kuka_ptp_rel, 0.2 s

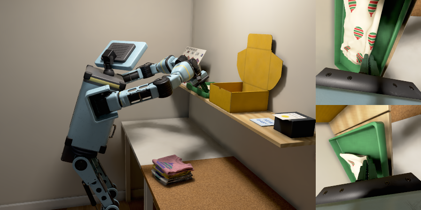R joints 124 13 -82 60 -106 81 133, 690 -84 1233, 58 6 -81, -81 -5 -58, 3. L joints 124 11 -83 61 72 -84 -37, 678 67 1233, 58 -1 -81, -81 -6 -58, 3. Torso joints 471. Base. Camera 24 -1910 1636, 18 95 -25, 98 -18 1

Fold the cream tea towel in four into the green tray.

R: PTP_REL {A1 -0.02, A2 1.73, A3 -0.13, A4 3.94, A5 -1.65, A6 -1.28, A7 2.62}
R: GRIP(0.0)
L: PTP_REL {A1 0.94, A2 1.76, A3 -1.86, A4 4.18, A5 -0.66, A6 2.00, A7 3.05}
L: GRIP(5.5)
